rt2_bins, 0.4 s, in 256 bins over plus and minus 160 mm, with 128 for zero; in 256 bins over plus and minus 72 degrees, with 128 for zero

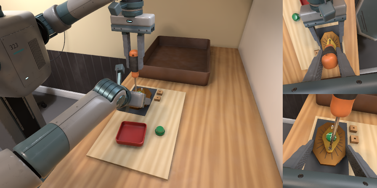R 583 -67 829, 16 76 -63, 98 -20 0, 88. L 582 -70 988, 0 1 -100, -97 24 0, 33. Base. Camera 674 -622 1256, -10 81 -58, 99 11 -2

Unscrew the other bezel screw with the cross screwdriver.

0 128 128 128 128 128 128 100 126 127 128 128 128 212 255 128 128 128
